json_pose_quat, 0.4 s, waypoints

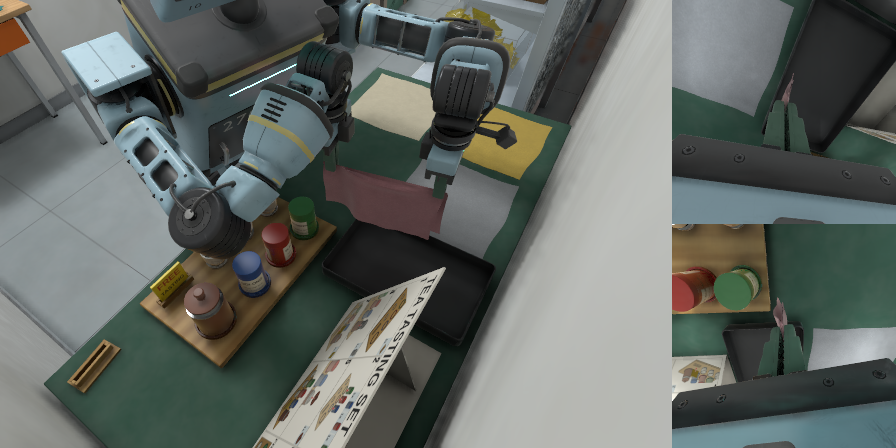R 360 11 177, 0 1 -100, -45 89 1, 3. L 556 112 179, 1 0 -100, 43 -90 0, 2. Base. Camera 833 -349 729, -49 38 -78, 65 76 -4
{"right": {"position": [0.360, 0.011, 0.177], "rotation": [0.000, 0.232, -0.973, -0.004], "gripper": 0.003}, "left": {"position": [0.556, 0.112, 0.179], "rotation": [0.001, -0.975, -0.222, -0.006], "gripper": 0.002}, "base": [0.000, 0.000, 0.000]}

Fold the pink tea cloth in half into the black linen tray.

{"right": {"position": [0.358, 0.012, 0.178], "rotation": [0.000, 0.231, -0.973, -0.003], "gripper": 0.001}, "left": {"position": [0.554, 0.113, 0.180], "rotation": [-0.001, -0.975, -0.221, -0.007], "gripper": 0.000}, "base": [-0.001, 0.000, 0.004]}
